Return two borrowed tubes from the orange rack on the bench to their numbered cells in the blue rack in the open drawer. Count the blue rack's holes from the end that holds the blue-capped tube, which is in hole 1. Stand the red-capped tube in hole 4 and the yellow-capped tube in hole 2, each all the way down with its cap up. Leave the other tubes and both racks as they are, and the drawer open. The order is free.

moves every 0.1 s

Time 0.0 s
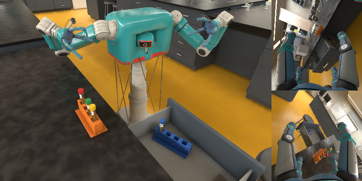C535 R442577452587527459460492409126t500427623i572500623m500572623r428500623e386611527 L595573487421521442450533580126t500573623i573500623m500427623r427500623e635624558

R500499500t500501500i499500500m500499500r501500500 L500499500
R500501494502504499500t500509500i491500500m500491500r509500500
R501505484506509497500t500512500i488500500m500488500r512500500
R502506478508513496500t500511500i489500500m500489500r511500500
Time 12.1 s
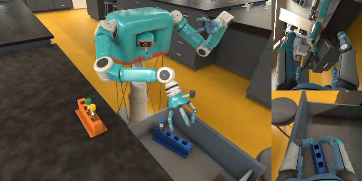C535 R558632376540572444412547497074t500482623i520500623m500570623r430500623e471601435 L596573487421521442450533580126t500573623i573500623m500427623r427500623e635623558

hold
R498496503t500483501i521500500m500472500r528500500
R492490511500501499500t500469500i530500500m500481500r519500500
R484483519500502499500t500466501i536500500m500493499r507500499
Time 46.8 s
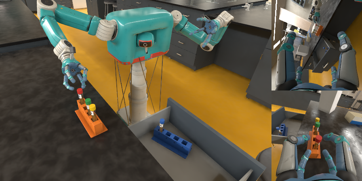C535 R446600403547540421417551477050t500468623i532500623m500532623r468500623e389548502 L595573487421521442450533580126t500573623i573500623m500427623r427500623e643617566

R496488500511486505500
R496488499511486505500
R496488497512487505500
R497488495512487505500
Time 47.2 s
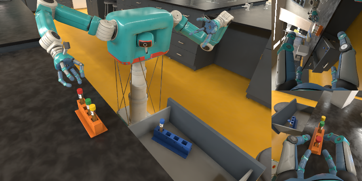C535 R444596402557556440419550469050t500468623i532500623m500532623r468500623e390546501 L595573487421521442450533580126t500573623i573500623m500427623r427500623e643616566

R498490493511486505500
R498493490511486505500
R499498489511487504500
R500504489509489504500
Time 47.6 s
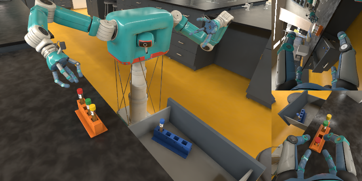C535 R444594398563568463423550461050t500468623i532500623m500532623r468500623e392547489 L595573487421521442450533580126t500573623i573500623m500427623r427500623e643616566

R501505492506493503500
R500503497503497501500
hold
hold
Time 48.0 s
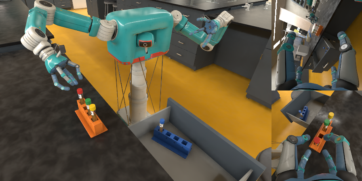C535 R444596397564570468424550459050t500468623i532500623m500532623r468500623e393548483 L595573487421521442450533580126t500573623i573500623m500427623r427500623e643616566

hold
R502504498500500501500
R504509496
R504513496
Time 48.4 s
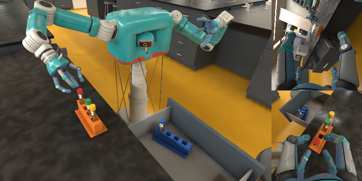C535 R445598396563571468423550459050t500468623i532500623m500532623r468500623e394549482 L595573487421521442450533580126t500573623i573500623m500427623r427500623e643616566

R502514498
R502513500
R501511500
R500508500
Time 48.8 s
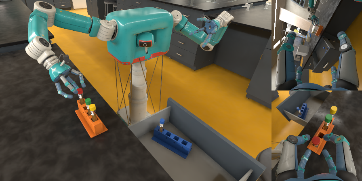C535 R446605395563571468423550459050t500468623i532500623m500532623r468500623e394549480 L595573487421521442450533580126t500573623i573500623m500427623r427500623e643616566

R499506501
R499503501
hold
hold
Rt500513500i492500501m500516501r485500501
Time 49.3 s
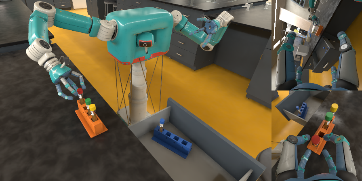C535 R445606395563571468423550459050t500469623i532500623m500532623r468500623e394550480 L595573487421521442450533580126t500573623i573500623m500427623r427500623e643616566

Rr484500501
Ri491500500m500516501r484500501
Rt500505500i492500499m500516499r484500499
Rt500503500i493500499m500513499r487500499
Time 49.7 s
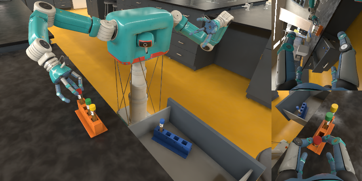C535 R445606395563571468423550459058t500480623i524500624m500551624r449500624e394550480 L596573487421521442450533580126t500573623i573500623m500427623r427500623e643616566

Rt500504500i490500498m500511500r489500500
Rt500505499i488500497m500507500r492500500
Rt500506498i487500496m500506500r494500500
Rt500507497i486500495m500506500r494500500
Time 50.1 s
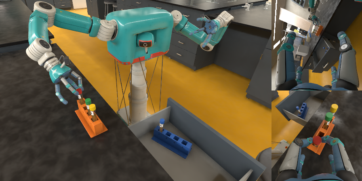C535 R445606395563571468423550459067t500481624i522500624m500561624r439500624e394549480 L596573487421521442450533580126t500573623i573500623m500427623r427500623e643616566

Rt500508496i486500494m500506500r494500500
Rt500509495m500505500r494500500
hold
R500499500
